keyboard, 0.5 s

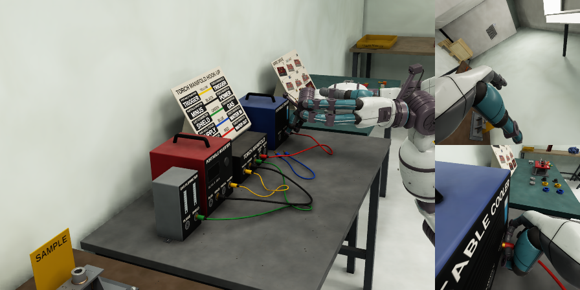R 301 848 2291, -46 88 6, 46 18 87, 1, tips 24 41 133, 34 70 136, 9 56 78. L 214 331 1114, -90 -10 42, 42 2 91, 119, tips 21 14 152, 30 -130 154, 6 -130 154. Base. Camera 881, -2 36 93, 100 4 0

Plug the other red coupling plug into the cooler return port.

R> a2 f1 w2 x1 B 0 0 0.1
